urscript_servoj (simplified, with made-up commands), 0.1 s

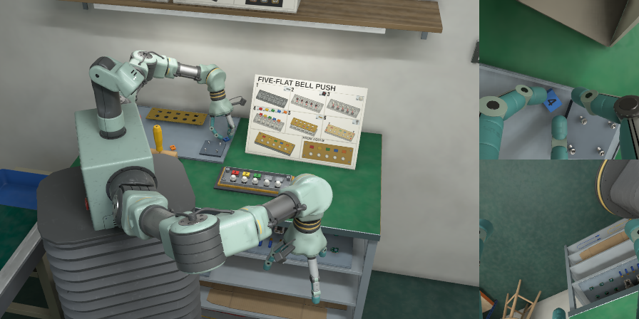R joints -17 118 19 109 -94 98 86, 383 -437 277, 0 0 -100, 0 100 0, 142, tips 0 -82 147, 71 41 147, -71 41 147. L joints 81 73 -101 76 -90 75 -94, 469 499 37, 12 -31 -94, 34 -88 33, 31, tips 0 23 146, 20 -12 147, -21 -12 146. Torso joints 354. Base. Camera -16 -1226 1254, 24 76 -60, 96 -30 0
right: servoj([-0.2914, 2.0573, 0.3309, 1.9069, -1.6490, 1.7089, 1.5055])
right: rq_move(0)
right: set_thumb([0.000, -0.082, 0.147])
right: set_index([0.071, 0.041, 0.147])
right: set_middle([-0.071, 0.041, 0.147])
left: servoj([1.4194, 1.2695, -1.7579, 1.3306, -1.5642, 1.3158, -1.6448])
left: rq_move(199)
left: set_thumb([0.000, 0.023, 0.146])
left: set_index([0.020, -0.012, 0.147])
left: set_middle([-0.021, -0.012, 0.146])
set_torso([0.354])
set_base([0.000, 0.000, 0.0000])

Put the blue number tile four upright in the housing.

left: servoj([1.4064, 1.2621, -1.7575, 1.3255, -1.5581, 1.3035, -1.6407])
left: rq_move(231)
left: set_thumb([0.000, 0.011, 0.146])
left: set_index([0.010, -0.006, 0.147])
left: set_middle([-0.011, -0.006, 0.146])
set_base([0.000, 0.000, -0.0006])
